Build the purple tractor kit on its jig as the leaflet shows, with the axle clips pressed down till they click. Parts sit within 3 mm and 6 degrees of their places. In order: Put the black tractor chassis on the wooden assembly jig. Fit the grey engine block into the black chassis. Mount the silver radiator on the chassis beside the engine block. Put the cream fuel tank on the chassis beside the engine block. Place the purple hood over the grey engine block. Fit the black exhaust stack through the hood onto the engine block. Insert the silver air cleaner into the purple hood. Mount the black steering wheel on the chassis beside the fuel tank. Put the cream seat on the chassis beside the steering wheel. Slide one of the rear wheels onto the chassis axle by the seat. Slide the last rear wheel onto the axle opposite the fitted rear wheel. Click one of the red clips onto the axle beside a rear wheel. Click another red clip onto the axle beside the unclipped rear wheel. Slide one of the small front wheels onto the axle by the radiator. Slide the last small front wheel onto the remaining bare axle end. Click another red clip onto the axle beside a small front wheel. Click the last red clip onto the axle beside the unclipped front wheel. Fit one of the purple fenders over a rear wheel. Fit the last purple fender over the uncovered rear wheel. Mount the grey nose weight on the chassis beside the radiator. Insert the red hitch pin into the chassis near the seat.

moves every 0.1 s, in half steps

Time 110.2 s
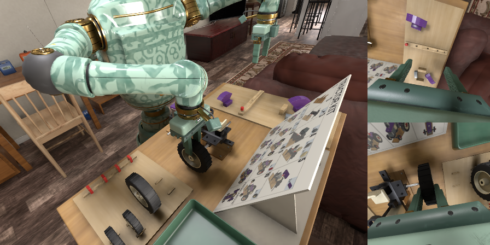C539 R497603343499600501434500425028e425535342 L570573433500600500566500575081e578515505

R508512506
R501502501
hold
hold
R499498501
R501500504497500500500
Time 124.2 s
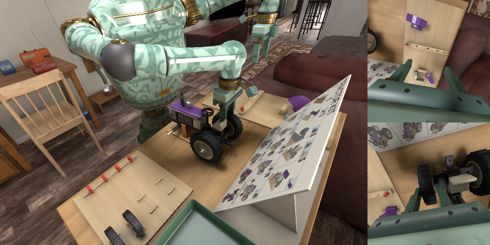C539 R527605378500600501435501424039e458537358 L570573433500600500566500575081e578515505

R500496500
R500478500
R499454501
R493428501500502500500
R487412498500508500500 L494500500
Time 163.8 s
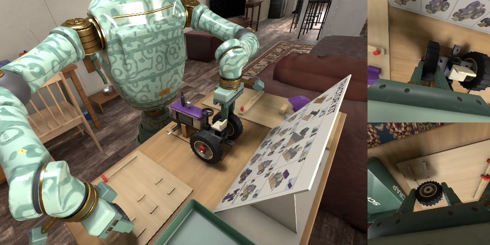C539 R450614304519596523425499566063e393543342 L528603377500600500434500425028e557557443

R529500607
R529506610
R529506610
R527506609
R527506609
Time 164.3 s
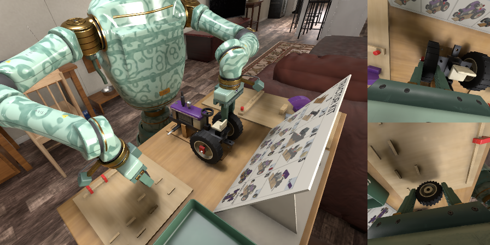C539 R458615333519595523425499566063e382543345 L528603377500600500434500425028e557557443

R529508610501498499500
R530506609
R529506607e516508496
R527506606e524508494
R527506603
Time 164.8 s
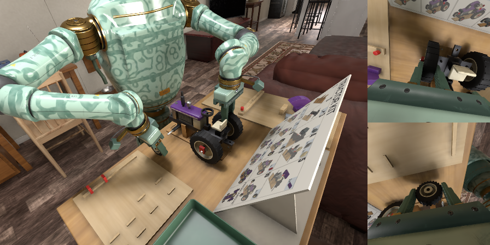C539 R465617360520595523425500566063e384546345 L528603377500600500434500425028e557557443

R525508597500498500500
R517514571
R510518543
R505512520
hold
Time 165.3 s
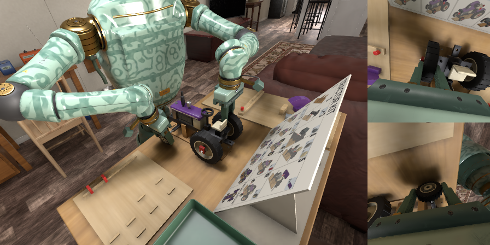C539 R470620376520595523424500565063e391551344 L528603377500600500434500425028e557557443

R500500500
hold
hold
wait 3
R499500499
hold
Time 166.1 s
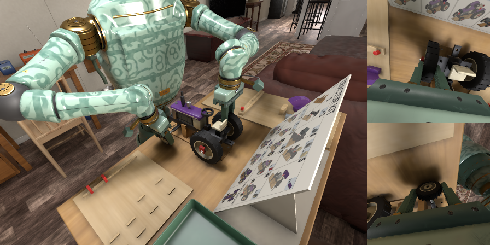C539 R470620376520595523424500565063e391551344 L528603377500600500434500425028e557557443

R500500500
hold
R499490496
R496474484499500501500
R489470459497500503500
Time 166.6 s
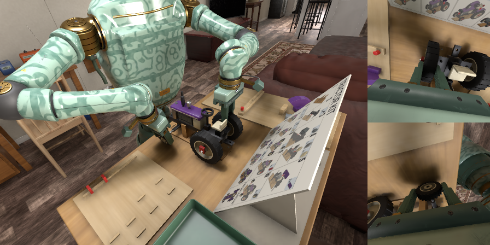C539 R469618374519595523424500565063e390549344 L528603377500600500434500425028e557557443

R480480429496500504500
R475488406494502505500
R474490399493502507500
R473490397493500507500
R473492397493500507500
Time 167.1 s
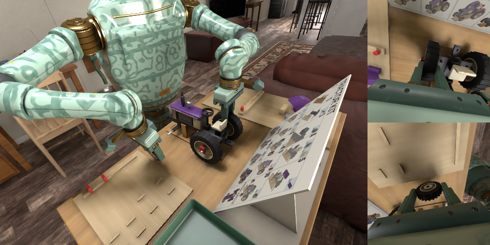C539 R463614353515597519424499566063e384544345 L528603377500600500434500425028e557557443

R473494397490500507500e500480497
R473496397490500507500
R473496397491502508500
R473498394490502507500
R473498394490500507500
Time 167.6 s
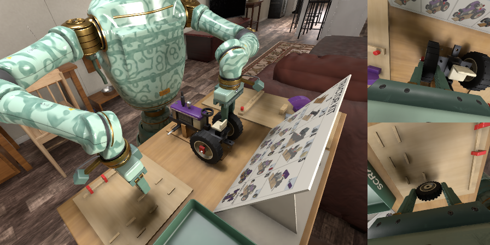C539 R455613321508599511425499566063e386540344 L528603377500600500434500425028e557557443

R471498396490500507500
R474498399490500507500
R475498400490500507500
R479504419491500508500
R485512446
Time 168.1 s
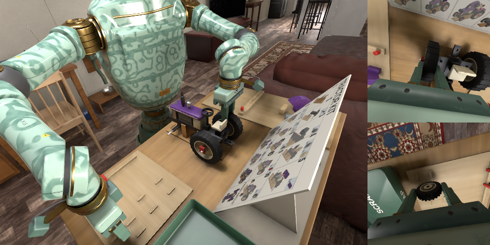C539 R448613297503600505425499566063e396540341 L528603377500600500434500425028e557557443

R493514471494500503500
R499508490
hold
hold
hold
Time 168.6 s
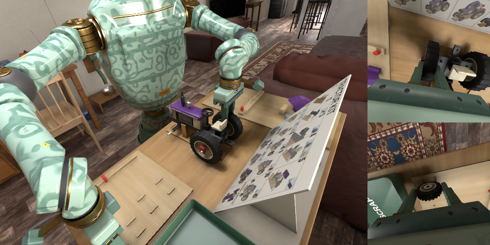C539 R446616291501600502425499566063e398541341 L528603377500600500434500425028e557557443

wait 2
R499502501500502500500
R499506501
R499508501
R500508500
R500508500
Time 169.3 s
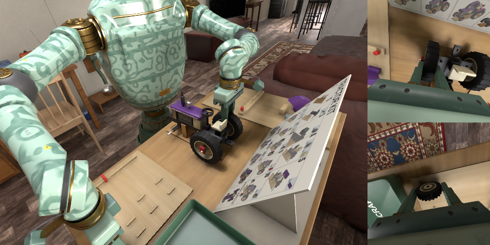C539 R446618291501600502425499567063e398542341 L528603377500600500434500425028e557557443

R501506501
R501506501
R500506500
hold
R499504501501500501500
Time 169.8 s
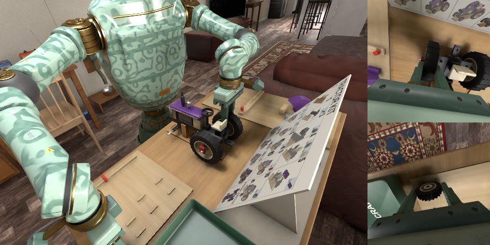C539 R446619291501600502425499566063e399543341 L528603377500600500434500425028e557557443

hold
R499504501500500500500
hold
R500498500
hold
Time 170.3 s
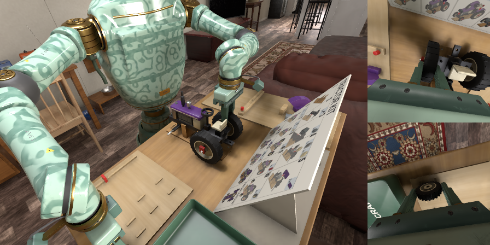C539 R446619291501600502425499566063e399543341 L528603377500600500434500425028e557557443

hold
hold
R499500501500500500511
hold
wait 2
R501498501
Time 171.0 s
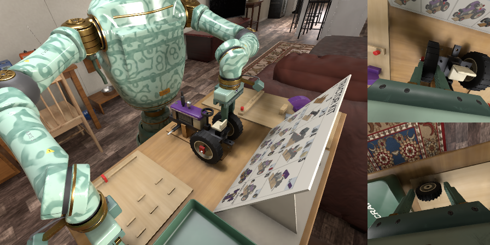C539 R446619291501600503425499566074e399543341 L528603377500600500434500425028e557557443

R501484501
R499466501501500499500
R499458501509500492500
R500462503519500485503
R501470501521500481500
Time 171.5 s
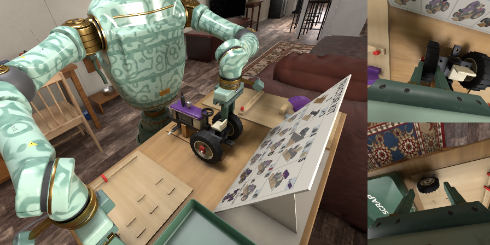C539 R446612291506599509425498567074e398540341 L528603377500600500434500425028e557557443

R503476503522500480509
R500482503519500485500
R500484500515500489500
R500490500507500493500
hold
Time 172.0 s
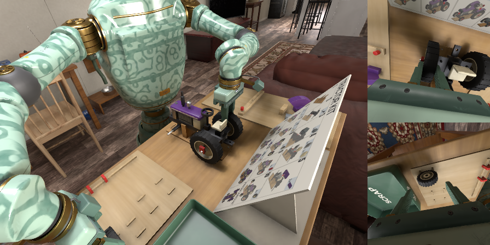C539 R447607292519595524425498566083e401541341 L528603377500600500434500425028e557557443

hold
hold
R500518500
R500540500
R500554500
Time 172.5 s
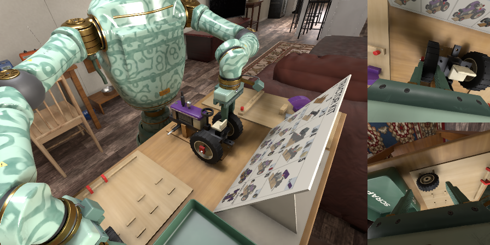C539 R447613292519595524425498566083e402543341 L528603377500600500434500425028e557557443

R500554500500500500488
R500540500
R500526500
hold
R499502501
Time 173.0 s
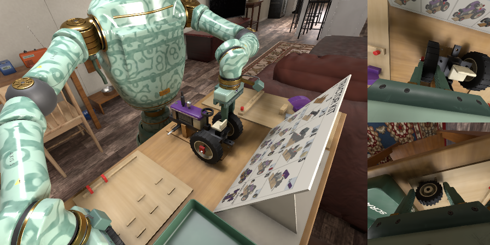C539 R447621292519595524425498566071e406548341 L528603377500600500434500425028e557557443

hold
R500498500499500499460
R500498500500500500460
R500500500500500500460
R500500500500500500490
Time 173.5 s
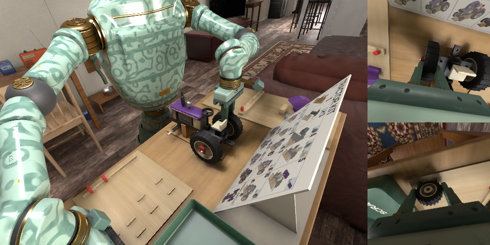C539 R447621292519595524425499566063e406548341 L528603377500600500434500425028e557557443

R499500501500500500490
R499500501500500500490
hold
hold
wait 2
R501476507
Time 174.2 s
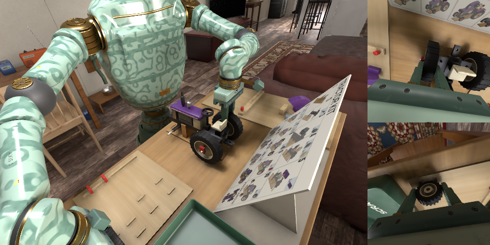C539 R446621292519595524425498566063e406548341 L528603377500600500434500425028e557557443

R504454516
R512458549
R521476584
R525492603
R527502609
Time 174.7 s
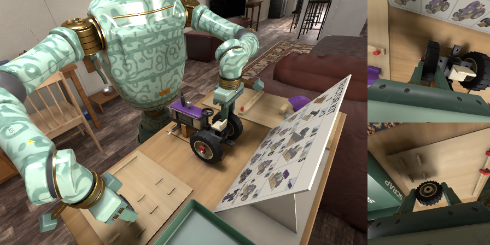C539 R451614307519595523425499567063e389543343 L528603377500600500434500425028e557557443

R529506610
R529506610
R529506610
R529506607501498499500
R530506609
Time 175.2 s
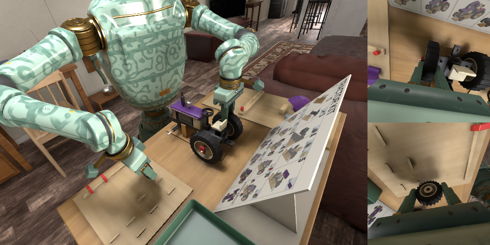C539 R459615336520595523425500566063e381544346 L528603377500600500434500425028e557557443

R530508609
R527508609e516508496
R527506606
R527504603
R525508597
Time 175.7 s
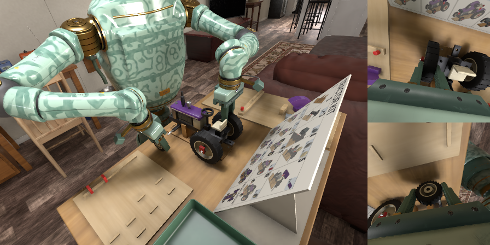C539 R468617368520595523425500566063e386548345 L528603377500600500434500425028e557557443

R517514571
R511518544500498500500
R506512521
hold
hold
hold
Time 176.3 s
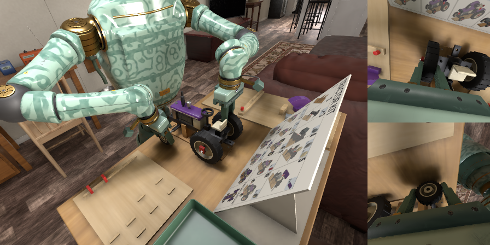C539 R470620376520595524424500565063e391552344 L528603377500600500434500425028e557557443

R501500501501500499500
R504500504
R505500509503500500500
R505498509
R507498507500500500500
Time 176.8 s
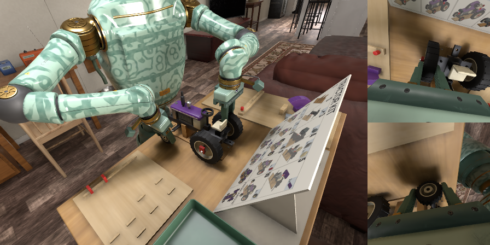C539 R471620378520595525424499565063e392553344 L528603377500600500434500425028e557557443

R508498509
R507500510
R507500510
R507500507
R507498507
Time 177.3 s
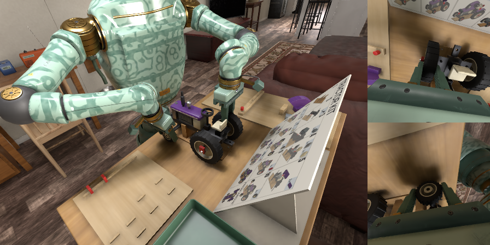C539 R473620380520595525424499565063e394553344 L528603377500600500434500425028e557557443

R508498509
R508500509
R508500509
R508500509
R508500509
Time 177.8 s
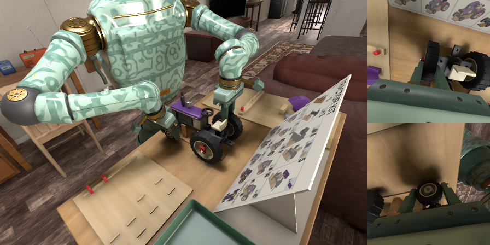C539 R475620382520595525424499565063e397554344 L528603377500600500434500425028e557557443

R508500509
R505500506
R503500503
hold
hold
R500498500
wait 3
R500500500500500500511
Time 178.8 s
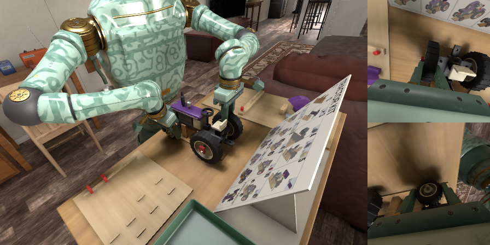C539 R476620383520595525424499565063e398555344 L528603377500600500434500425028e557557443

hold
hold
hold
R500490503
R500468503
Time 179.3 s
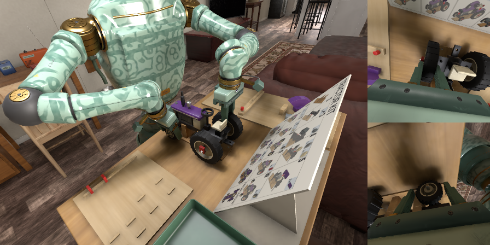C539 R476620383520595525424499565074e398555344 L528603377500600500434500425028e557557443

R492450494
R471446478499500501500
R448458458497500503496
R433482442496500504500
R423500432494500505494
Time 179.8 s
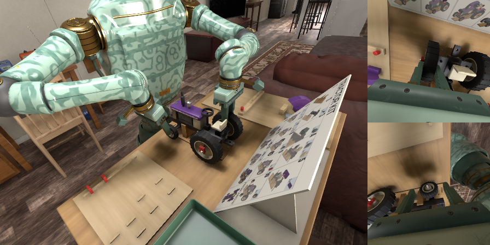C539 R466609375519595523425500566070e386547344 L528603377500600500434500425028e557557443

R418508429493500507500
R415508429491500508493
R415508429491500508500
R416508428491500508493
R418508429491500508500
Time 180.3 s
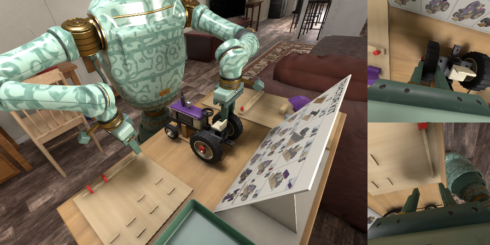C539 R445611357514598516425500566049e366541353 L528603377500600500434500425028e557557443

R419508428491502508494
R420508429491502508500
R429508438491500505497
R445506453493500504500
R464502468496500504500
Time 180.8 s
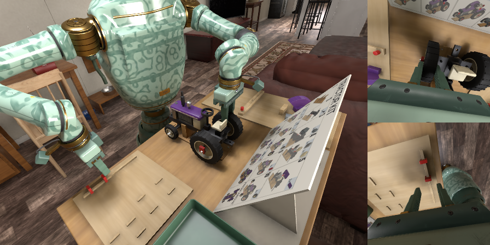C539 R424613339508599509425500566041e355538361 L528603377500600500434500425028e557557443

R484500485
R496500496
R500500500
hold
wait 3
R500498503
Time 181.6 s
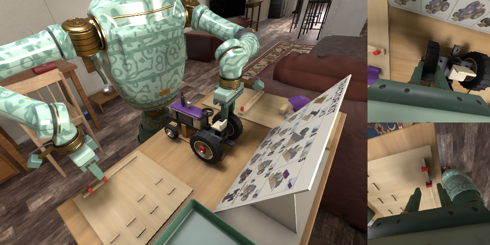C539 R421613336506599508425499566041e355537361 L528603377500600500434500425028e557557443

hold
R501498501
hold
R500500500
R500512500
R501528501500502500496
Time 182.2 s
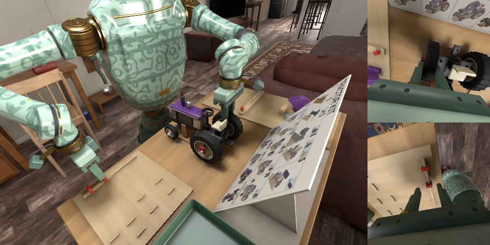C539 R421614336506599508425499566041e355538361 L528603377500600500434500425028e557557443

R501538501
R500538500499500499487
R499530501
R499518501500500500500
R499508501
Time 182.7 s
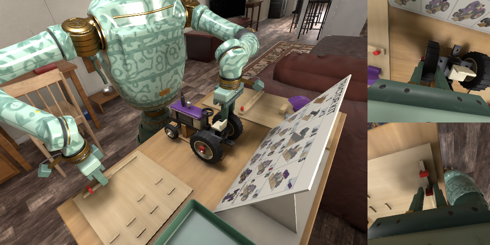C539 R421623336507599508425500566026e357540360 L528603377500600500434500425028e557557443

R500502500
hold
R500498500500500500474
hold
hold
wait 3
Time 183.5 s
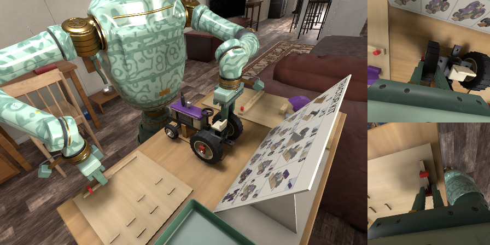C539 R421623336507599508425500566017e357540359 L528603377500600500434500425028e557557443

R501478501
R507460507
R527460526
R552470544e519498482
R566480556e536502472
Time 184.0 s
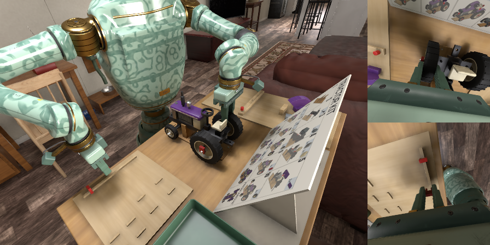C539 R426616340507599508425500567017e358539358 L528603377500600500434500425028e557557443

R571486562
R573490563
R574490562500498500500
R576488564
R574488565
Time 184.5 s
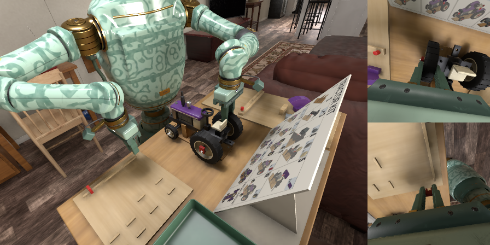C539 R448612358506600508425500566017e374542349 L528603377500600500434500425028e557557443

R573490563
R571490562e590512474
R570490561e591508478
R563492553500498500500
R547502538
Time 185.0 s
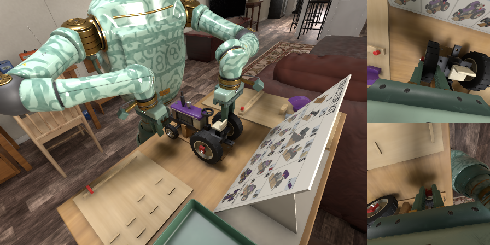C539 R466610373506599508425500566017e398546342 L528603377500600500434500425028e557557443

R527512524
R511510512
hold
R500500500
hold
hold
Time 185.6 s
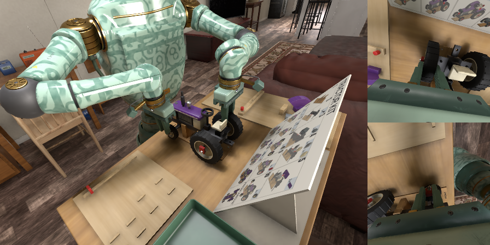C539 R471612377507599508424500566017e403548342 L528603377500600500434500425028e557557443

R503498506
R505500509
R505504509
R503508506
R501510501
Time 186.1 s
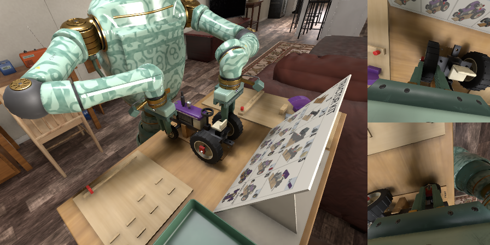C539 R472613379506599508424500565017e405549342 L528603377500600500434500425028e557557443

R501512501
R500514503
R500512500
R500510500
R500512500
